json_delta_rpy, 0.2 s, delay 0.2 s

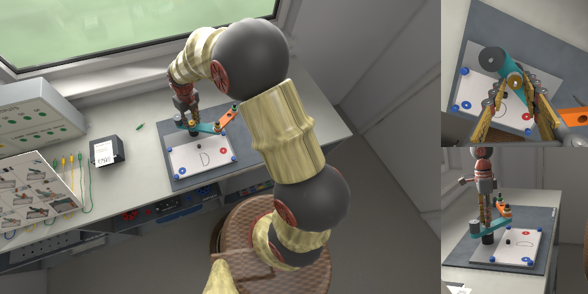R 546 264 122, 0 0 -100, 62 -79 0, 36. Camera 40 189 875, 44 -5 -90, -10 -99 0

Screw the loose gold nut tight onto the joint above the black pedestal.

{"arm": {"rotation": {"roll": 0.0, "pitch": 0.1, "yaw": 21.4}}}
